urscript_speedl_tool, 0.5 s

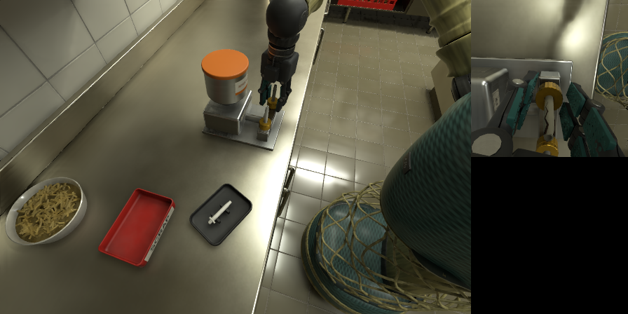R 103 452 516, 0 100 0, 83 0 -56, 42. Camera 536, -2 83 56, 100 2 0

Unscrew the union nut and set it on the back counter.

speedl(in_tool([0.000, 0.000, -0.001, 0.00, 0.00, 0.79]), a=5)
rq_move(205)
